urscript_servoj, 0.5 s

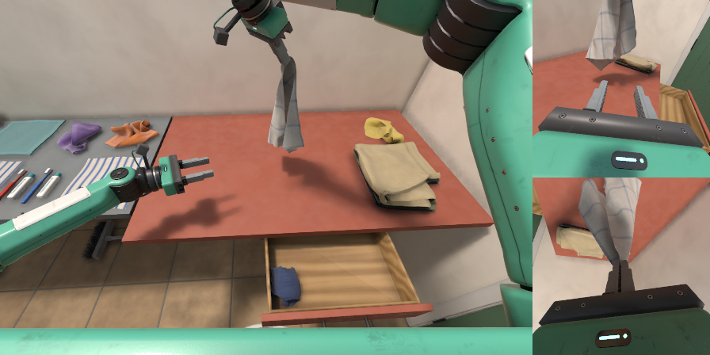R joints 117 3 -102 64 86 -106 -71, 709 -43 1245, 32 -48 -82, 83 56 0, 2. L joints 37 62 -55 111 153 -25 -91, 568 172 1002, 38 -92 -8, -92 -39 0, 46. Torso joints 655. Base. Head 0 48. Camera 134 2 1444, 67 0 -75, 0 -100 0
servoj([2.0383, 0.0536, -1.7870, 1.1161, 1.4926, -1.8469, -1.2434]) # right
rq_move(251) # right
servoj([0.6438, 1.0856, -0.9540, 1.9350, 2.6770, -0.4353, -1.5902]) # left
rq_move(148) # left
set_torso([0.655])
set_base([0.000, 0.000, 0.0000])
set_head([-0.0015, 0.8387])

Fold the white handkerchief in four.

rq_move(246) # right
set_base([0.000, 0.000, -0.0005])
set_head([-0.0027, 0.8387])
